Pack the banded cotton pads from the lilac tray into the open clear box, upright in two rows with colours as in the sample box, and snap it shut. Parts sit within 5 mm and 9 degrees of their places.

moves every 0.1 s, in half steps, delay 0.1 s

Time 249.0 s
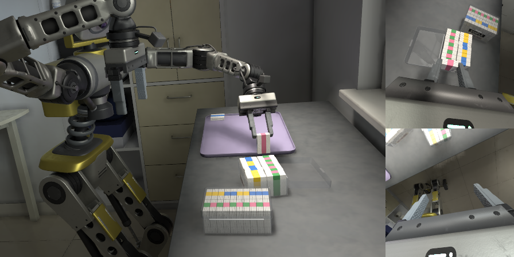C519 R463557455500600500475500403110e397520434 L544604509503570429400500496037e508559611

L501516491
L500516497
L498518499
L500524500
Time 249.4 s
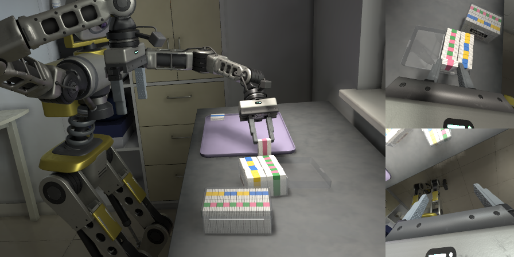C519 R463557455500600500476500403110e397520434 L544607507503570429400500495037e507561609

L500532500
L500534500
L500534500
L500524500
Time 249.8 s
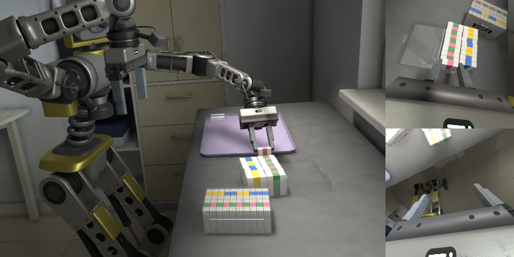C519 R463557455500600500476500403110e397520434 L545614507503570429400500496037e507565608

L502514501
hold
hold
hold
L500500500500500500521
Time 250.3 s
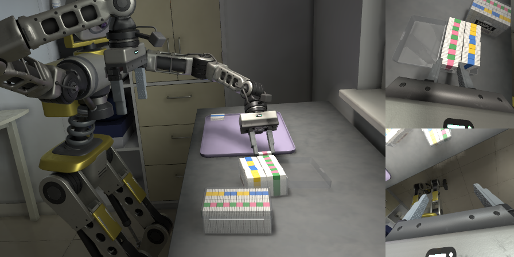C519 R463557455500600500475500403110e397520434 L545616507503570429400500495037e507566608

hold
hold
hold
L500494500
